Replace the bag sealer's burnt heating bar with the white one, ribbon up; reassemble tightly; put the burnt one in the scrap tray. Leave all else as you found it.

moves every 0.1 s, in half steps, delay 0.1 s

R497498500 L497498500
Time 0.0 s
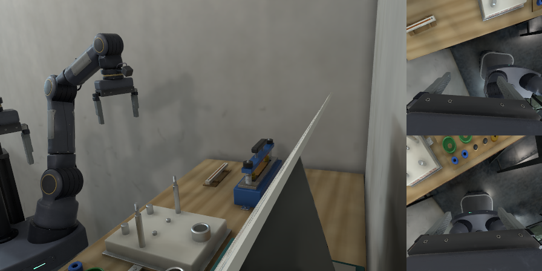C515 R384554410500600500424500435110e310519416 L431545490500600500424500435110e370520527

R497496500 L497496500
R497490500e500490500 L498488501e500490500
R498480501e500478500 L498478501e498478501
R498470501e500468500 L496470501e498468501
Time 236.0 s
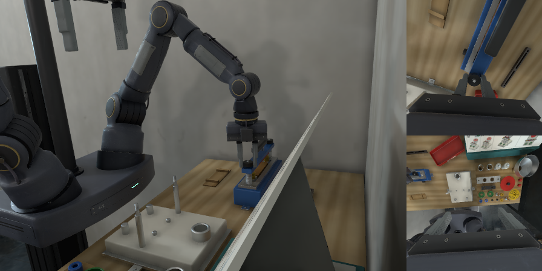C515 R457494389500600500456500410110e383460393 L529580458500600500597500476029e478472490

L498500501500612500500
L498500501500610500500
L498500501500612500500
L498500501500612500500
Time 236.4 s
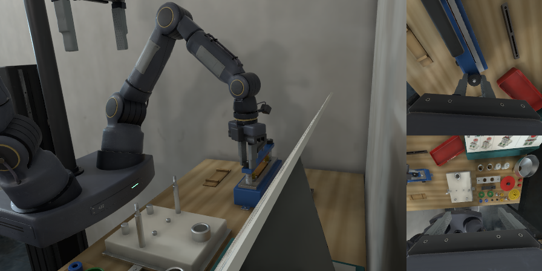C515 R457494389500600500456500410110e383460393 L529580458500600500548500412029e482473497

L498500501500614500500
L498500501500610500500
L498500501500612500500
L498500501500612500500
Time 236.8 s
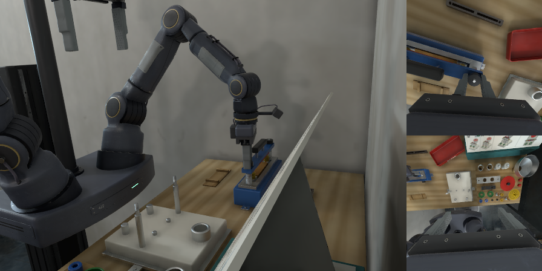C515 R457494389500600500456500410110e383460393 L529580458500600500466500406029e485475503

L498500501500614500500
L498500501500612500500
L497500500500608500500
L497500500500586500500
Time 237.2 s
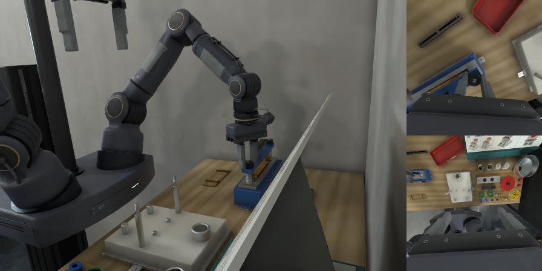C515 R457494389500600500456500410110e383460393 L529580458500600500404500472029e489478509

L497500500500564500500
L497500500500554500500
L497500500500552500500e513512513
L497500500500552500500
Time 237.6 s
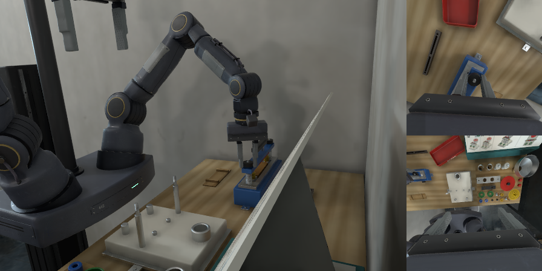C515 R457494389500600500456500410110e383460393 L529580458500600500401500511029e490479511

L497498500500550500500
L497498500500530500500
L497498500500512500500
hold
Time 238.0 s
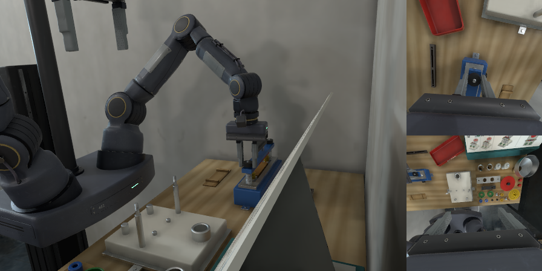C515 R457494389500600500456500410110e383459393 L529580458500600500407500537028e492480513

hold
hold
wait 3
L497498500500516500500
L497498500500530500500
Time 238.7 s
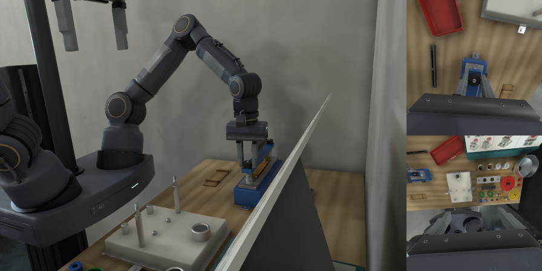C515 R457494389500600500456500410110e383459393 L529580458500600500408500539028e492480513

L497498500500526500500
hold
hold
L497498500500502500516
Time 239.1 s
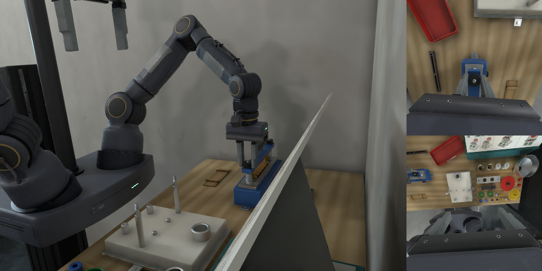C515 R457494389500600500456500410110e383459393 L529580458500600500414500551028e492481514

hold
hold
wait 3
L498500501
hold
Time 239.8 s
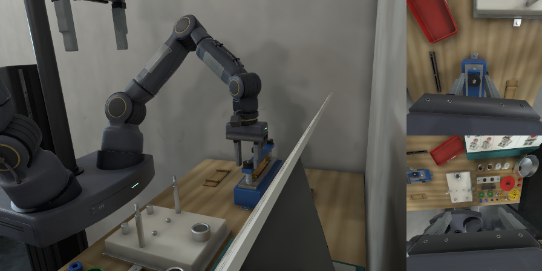C515 R457494389500600500456500410110e383459393 L529580458500600500414500551044e492481514

L500496503
L498478501
L500460500500496500488
L512458498500472500500
L523468497500442500500
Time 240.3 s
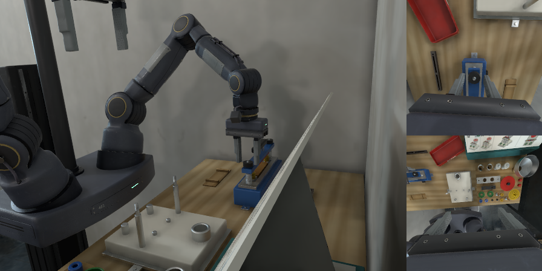C515 R457494389500600500456500410110e383459393 L530575458500600500412500548044e490479514

L535486493500418500500
L542502492500402500500
L545512492500394500500
L545516492500394500500
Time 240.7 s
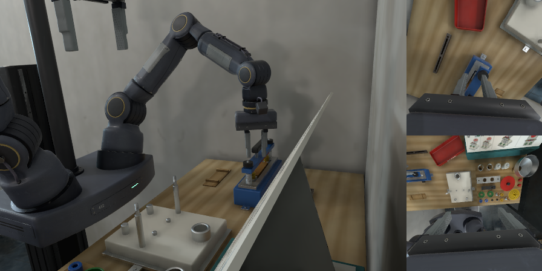C515 R457494389500600500456500410110e383459393 L537573456499600500400499496032e491480510

L544520491502396499500
L545524492502394499500
L545526492499392498500
L543528494499394498500e521530465
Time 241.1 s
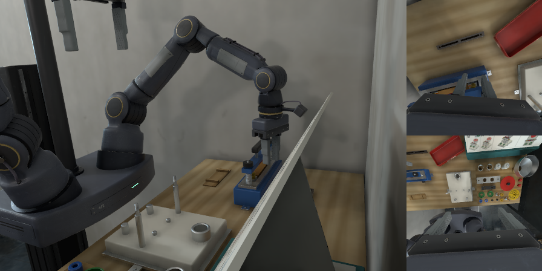C515 R457494389500600500456500410110e383459393 L548578454499600500442500419032e495485499

L545530492500394500500e523536464
L545532492500392500500e523540459
L544534491502396499500e520542458
L545538492500394497500
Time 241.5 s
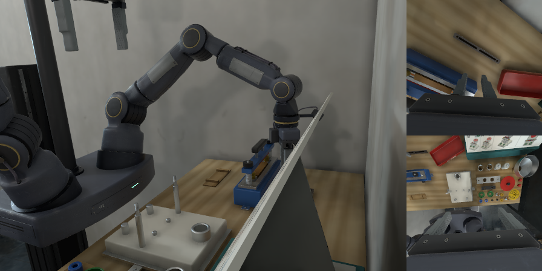C515 R457494389500600500456500410110e383459393 L557584452499600500507500400032e499491493

L543542494499396498500
L543546494499398498500
L533544494500420500500
L522540495500444500500
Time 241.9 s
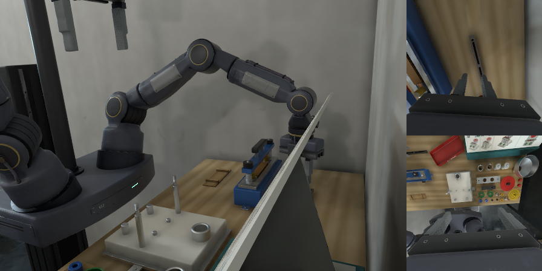C515 R457494389500600500456500410110e382459393 L568595450500600500580500440032e505505482

L508522501499472498500
L501506502
hold
hold
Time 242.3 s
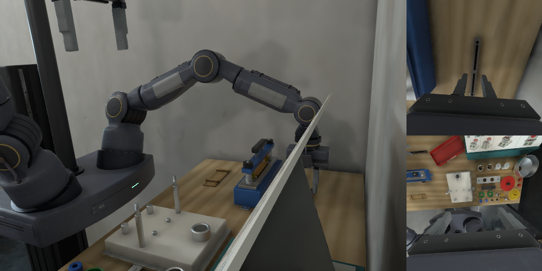C515 R457494389500600500456500410110e382459393 L570599450500600500590500456032e505508481

hold
L498526501
L498552501
L498556501
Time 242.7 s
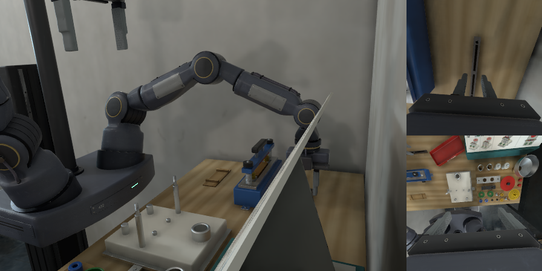C515 R457494389500600500456500410110e382459393 L570605450500600500589500455032e507511481

L500538500
L498520501
hold
hold
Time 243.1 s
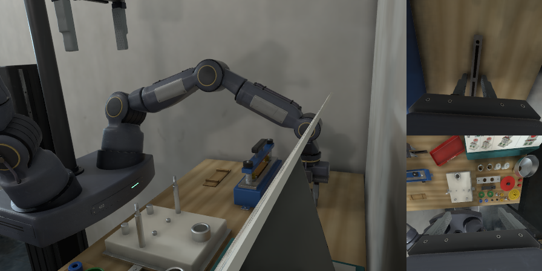C515 R457494389500600500456500410110e382459393 L570610450500600500589500455032e508515480

hold
hold
L498498501500498500477
hold
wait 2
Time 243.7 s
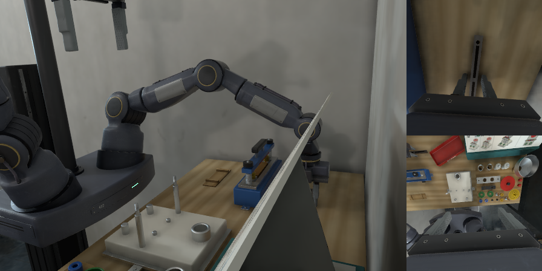C515 R457494389500600500456500410110e382459393 L570610450500600500590500456032e508515480

hold
hold
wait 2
L497492500
L497478500
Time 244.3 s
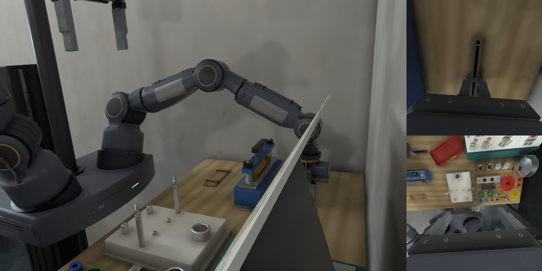C515 R457494389500600500456500410110e382459393 L570610450500600500590500456015e508515480

L493460491
L480442472500496500500
L466438451500490500500
L455450434501486502500
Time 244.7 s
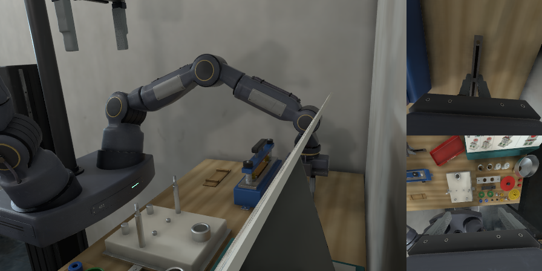C515 R457494389500600500456500410110e382459393 L569603447500600499590500457015e505509479

L449464423501484502500
L448474421500484500500
L446482420500484500500
L447486417500484500500
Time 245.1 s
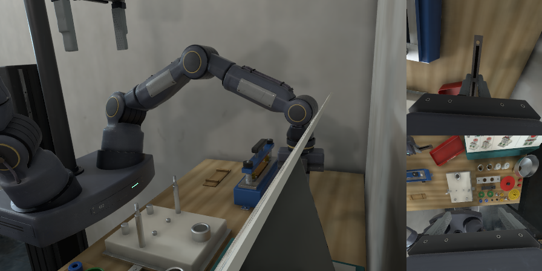C515 R457494389500600500456500410110e382459393 L558595432500600500595500467015e499504471

L446490416500484500500
L446494420499484498500
L448498419499484498500
L448502419500484500500
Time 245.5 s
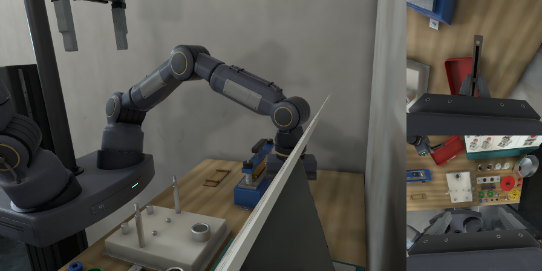C515 R457494389500600500456500410110e383459393 L545593411500600500598500481015e490505458

L455510434500486500500
L470514455498490501500
L483512475498494501500
L493506491
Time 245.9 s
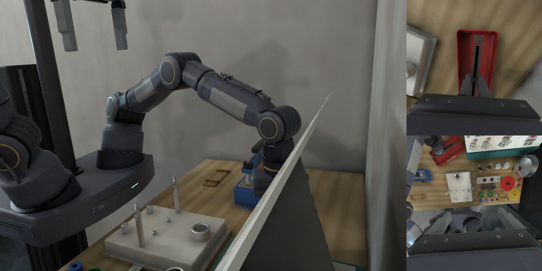C515 R457494389500600500456500410110e383459393 L538595399500600500599500490015e487509452

hold
hold
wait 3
L499496506
hold
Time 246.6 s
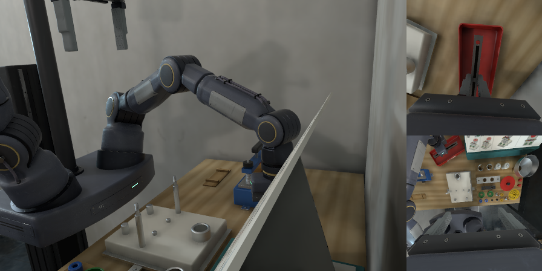C515 R457494389500600500456500410110e382459393 L537596397500600500600500491015e487510451

L500498503
hold
hold
L498518501500498500500
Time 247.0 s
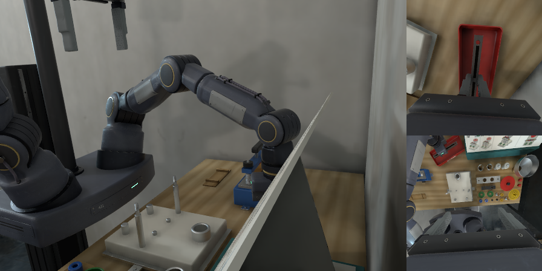C515 R457494389500600500456500410110e382459393 L537596397500600500600500491015e487510451

L500540500500496500500
L500552500499496498500
L498550501
L497540502
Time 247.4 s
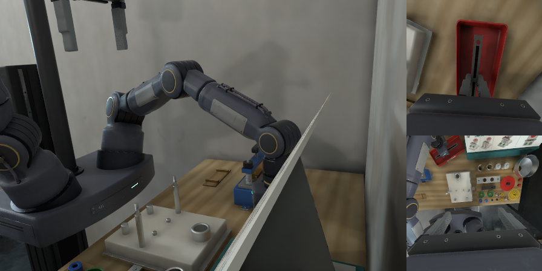C515 R457494389500600500456500410110e382459393 L537603397500600500600500493015e487514450

L498526501500500500500
L498510501
L498502501500500500513
hold
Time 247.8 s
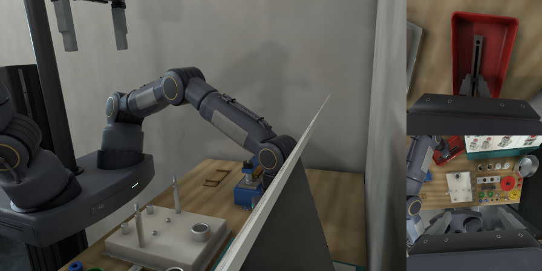C515 R457494389500600500456500410110e382459393 L537609397500600500600500493015e488518449

hold
hold
hold
hold
hold
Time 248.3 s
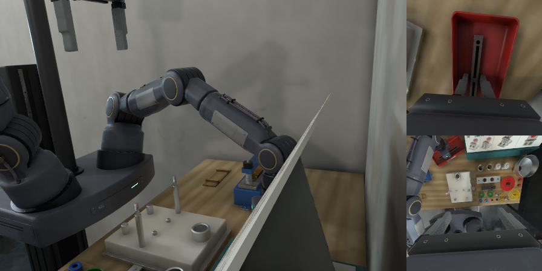C515 R457494389500600500456500410110e383459393 L537610397500600500600500493028e488518449

hold
L500460503
L500422503
L498410501
L497424502
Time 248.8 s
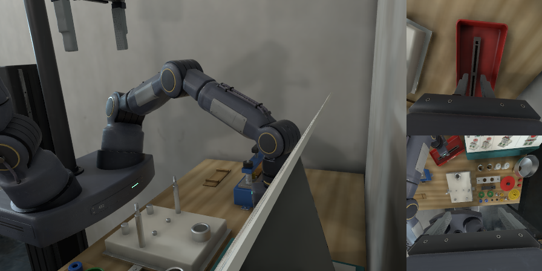C515 R457494389500600500456500410110e382459393 L537599397500600500600500493028e487513450

L500432503
L497440505500500500532
L481444518
L468442533
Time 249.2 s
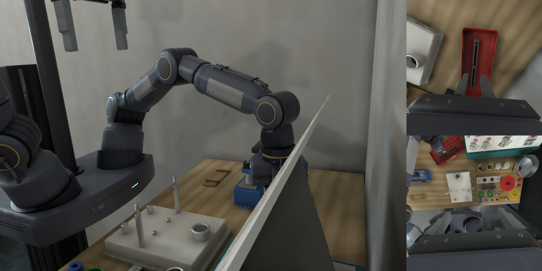C515 R457494389500600500456500410110e383459393 L536585398500600500600500493028e485505452

L460434542e477424541
L458432546
L458432546
L458434544
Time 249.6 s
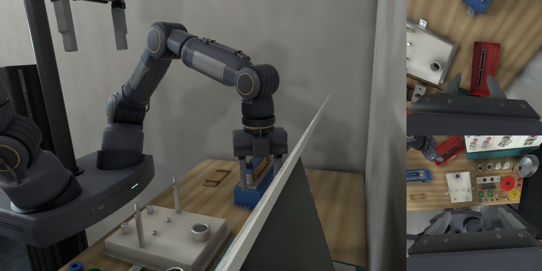C515 R457494389500600500456500410110e383460393 L528571407501600499600499493060e479488461

L465446536
L476462527
L487480516
hold
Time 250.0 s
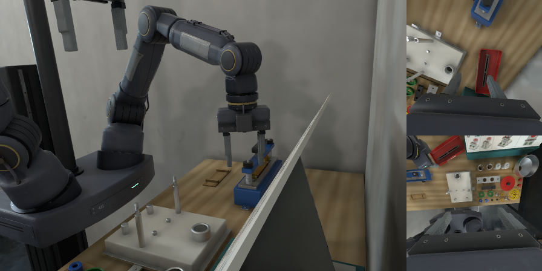C515 R457494389500600500456500410110e383460393 L522561413500600500600500493060e473477469

hold
hold
hold
hold
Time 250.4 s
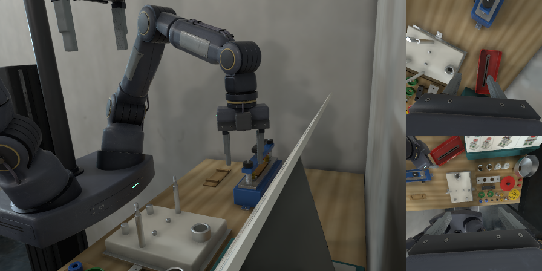C515 R457494389500600500456500410110e383460393 L521561414500600500600500493060e473477470

hold
hold
hold
hold
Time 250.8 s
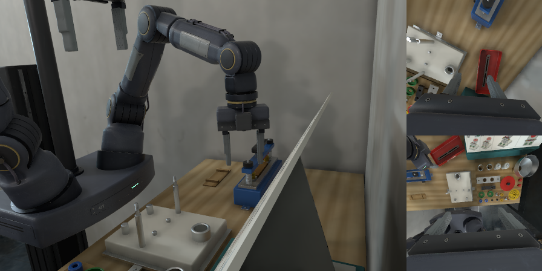C515 R457494389500600500456500410110e383460393 L522561413500600500600500493060e473477470

hold
hold
hold
hold
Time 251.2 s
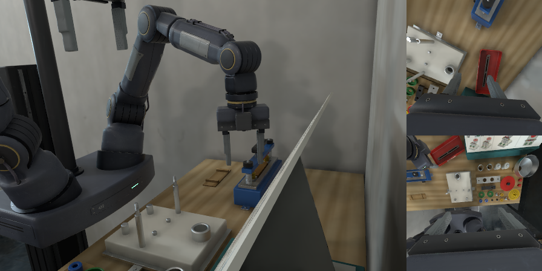C515 R457494389500600500456500410110e383460393 L522561413500600500600500493060e473477470

done
